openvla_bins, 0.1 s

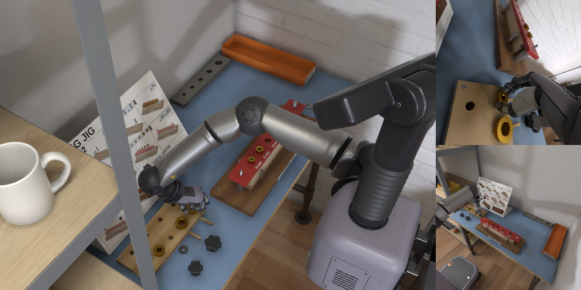R -69 174 1304, 0 67 74, 95 -22 20, 20, tips 13 22 104, 21 55 106, 5 56 105, -8 34 51. Base. Camera 1113, 0 -67 -74

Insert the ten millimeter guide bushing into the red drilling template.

132 118 123 128 127 127 16 128 128 128 128 128 128 128 128 128 128 129 127 128 128 128
